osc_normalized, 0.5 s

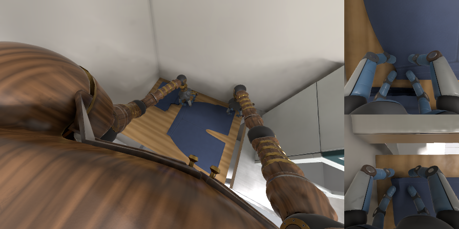R 797 -262 26, 0 -34 -94, -71 67 -24, 59, tips 0 -40 178, 39 0 177, 1 38 177, -38 0 177. L 693 161 24, 0 -34 -94, -71 -66 24, 54, tips 0 38 177, 35 0 176, 0 -35 176, -32 0 175. Base. Camera 94 29 971, 39 20 -90, 46 -89 0

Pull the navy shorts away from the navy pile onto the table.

[-0.019, 0.018, -0.013, 0.000, 0.000, 0.000, 0.49, 0.000, 0.020, 0.001, -0.021, 0.000, 0.005, 0.001, -0.019, -0.001, 0.015, -0.001, -0.002, -0.020, 0.024, -0.008, 0.000, 0.000, 0.000, 0.75, 0.000, -0.092, -0.025, -0.130, 0.000, -0.049, -0.002, 0.131, -0.048, 0.124, -0.004, -0.045, 0.000, 0.000, 0.000]
